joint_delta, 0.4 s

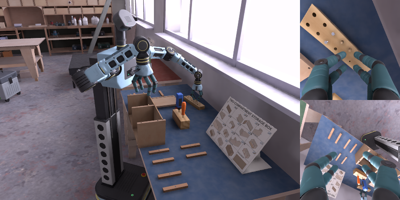R joints 127 82 -93 111 -72 115 54, 372 -371 1322, 6 3 -100, -94 34 -4, 60, tips 19 -38 131, 19 38 131, -19 38 131, -19 -39 131. L joints 79 57 -116 57 -74 57 -3, 494 495 922, 0 0 -100, 100 1 0, 16, tips 19 16 131, 19 -16 131, -19 -16 131, -19 16 131. Torso joints 859. Base. Camera 751 -1273 1735, -33 84 -43, 93 36 -1

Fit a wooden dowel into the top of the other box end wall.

R500500500500500500500499t500500500i500501499m500500500r500500500 L460474507458516474481501t500500500i500500500m500500500r500500500 B500500500
